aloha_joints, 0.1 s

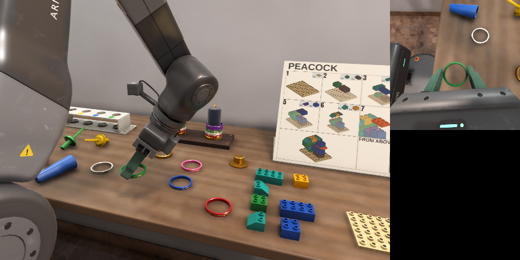R joints 9 30 105 38 63 50, 392 16 70, -8 57 -82, 99 14 -1, 54. Torso joints 371. Base. Camera -57 -248 344, 90 25 -35, 28 -96 2
[0.166, 0.519, 1.828, 0.659, 1.108, 0.874, 0.49, 0.371, 0.000, 0.000, 0.000]

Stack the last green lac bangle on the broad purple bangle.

[0.177, 0.464, 1.725, 0.630, 1.220, 0.999, 0.45, 0.371, 0.000, 0.000, 0.000]
